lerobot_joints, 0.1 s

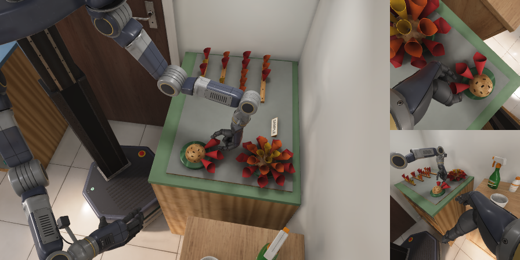R joints 17 44 -11 45 65 -104 -47, 501 -123 174, -55 42 -72, 52 85 10, 96, tips 15 -12 123, 21 106 124, 4 106 125, -13 107 122, -28 104 102. L joints 30 41 -4 45 18 -101 0, 462 332 72, -62 -50 -60, -65 -11 76, 25, tips 15 -19 124, 15 -75 125, 6 -43 74, -10 -41 64, -22 -40 57. Torso joints 698. Base. Camera 899 -103 1066, -45 34 -83, 65 76 -5
{"right_j1.pos": 16.6, "right_j2.pos": 44.0, "right_j3.pos": -11.2, "right_j4.pos": 45.3, "right_j5.pos": 65.3, "right_j6.pos": -104.1, "right_j7.pos": -46.8, "right_grip.pos": 100, "right_thumb_x.pos": 14.9, "right_thumb_y.pos": -12.0, "right_thumb_z.pos": 123.1, "right_index_x.pos": 21.1, "right_index_y.pos": 105.6, "right_index_z.pos": 124.2, "right_middle_x.pos": 4.0, "right_middle_y.pos": 106.3, "right_middle_z.pos": 125.3, "right_ring_x.pos": -12.5, "right_ring_y.pos": 106.7, "right_ring_z.pos": 121.6, "right_little_x.pos": -28.1, "right_little_y.pos": 104.4, "right_little_z.pos": 102.2, "left_j1.pos": 29.7, "left_j2.pos": 41.2, "left_j3.pos": -4.4, "left_j4.pos": 45.2, "left_j5.pos": 17.8, "left_j6.pos": -100.7, "left_j7.pos": -0.5, "left_grip.pos": 26, "left_thumb_x.pos": 14.8, "left_thumb_y.pos": -18.9, "left_thumb_z.pos": 123.9, "left_index_x.pos": 15.1, "left_index_y.pos": -75.0, "left_index_z.pos": 125.4, "left_middle_x.pos": 6.3, "left_middle_y.pos": -43.4, "left_middle_z.pos": 74.1, "left_ring_x.pos": -9.9, "left_ring_y.pos": -41.0, "left_ring_z.pos": 64.4, "left_little_x.pos": -22.0, "left_little_y.pos": -39.6, "left_little_z.pos": 57.5, "t1.pos": 698.3, "forward.pos": 0.0, "left.pos": 0.0, "turn_left.pos": 0.0}

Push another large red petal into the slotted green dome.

{"right_j1.pos": 16.6, "right_j2.pos": 44.0, "right_j3.pos": -11.2, "right_j4.pos": 45.5, "right_j5.pos": 65.3, "right_j6.pos": -104.1, "right_j7.pos": -46.7, "right_grip.pos": 100, "right_thumb_x.pos": 14.9, "right_thumb_y.pos": -12.0, "right_thumb_z.pos": 123.1, "right_index_x.pos": 21.1, "right_index_y.pos": 105.6, "right_index_z.pos": 124.3, "right_middle_x.pos": 3.9, "right_middle_y.pos": 106.3, "right_middle_z.pos": 125.3, "right_ring_x.pos": -12.6, "right_ring_y.pos": 106.7, "right_ring_z.pos": 121.6, "right_little_x.pos": -28.2, "right_little_y.pos": 104.3, "right_little_z.pos": 102.2, "left_j1.pos": 30.4, "left_j2.pos": 42.3, "left_j3.pos": -5.0, "left_j4.pos": 45.8, "left_j5.pos": 16.9, "left_j6.pos": -101.4, "left_j7.pos": -1.2, "left_grip.pos": 26, "left_thumb_x.pos": 14.9, "left_thumb_y.pos": -18.9, "left_thumb_z.pos": 123.9, "left_index_x.pos": 15.1, "left_index_y.pos": -74.9, "left_index_z.pos": 125.3, "left_middle_x.pos": 6.3, "left_middle_y.pos": -43.5, "left_middle_z.pos": 74.1, "left_ring_x.pos": -9.9, "left_ring_y.pos": -40.9, "left_ring_z.pos": 65.2, "left_little_x.pos": -20.9, "left_little_y.pos": -39.7, "left_little_z.pos": 58.7, "t1.pos": 698.3, "forward.pos": -0.3, "left.pos": 0.1, "turn_left.pos": 0.0}
